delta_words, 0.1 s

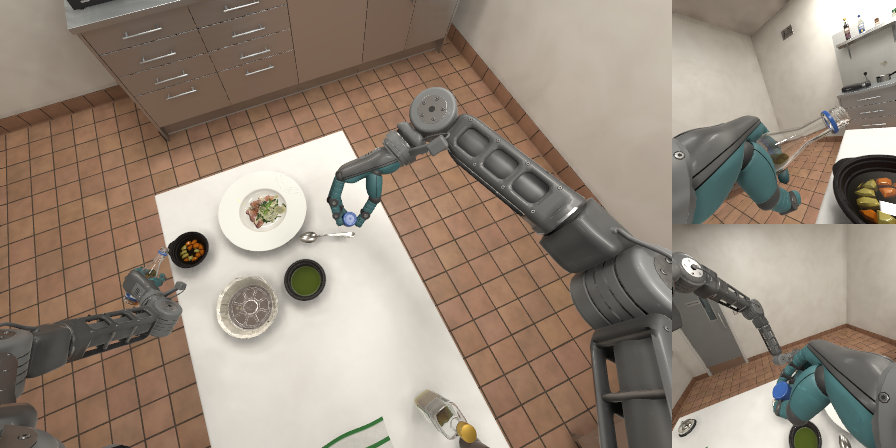R 27 503 204, -15 69 -71, -98 -3 17, 15, tips 14 32 123, 22 65 125, 4 59 125, -12 58 122. L -578 912 194, -25 83 50, 82 46 -34, 1, tips 14 -13 124, 20 -29 98, 6 -30 89, -9 -30 87. Base. Head 11 69. Camera 981, 0 93 36, 100 0 0

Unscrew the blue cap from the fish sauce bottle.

R right 0 close 15t507526490i498477490m500499499 L right 7 down 14 near 2 tipnear 3 cw 1 tipleft 2 close 1t499497500i500504496m500501497r500501495 B500500500
